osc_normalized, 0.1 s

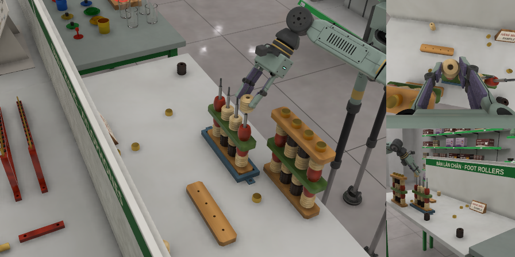R 754 -93 281, 64 -3 -77, -5 -100 0, 37. Base. Camera 1487 627 1021, -46 -61 -64, -80 60 0

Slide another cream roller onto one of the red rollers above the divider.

[-0.003, -0.003, -0.089, 0.000, 0.000, 0.000, 1.00, 0.000, 0.000, 0.000]
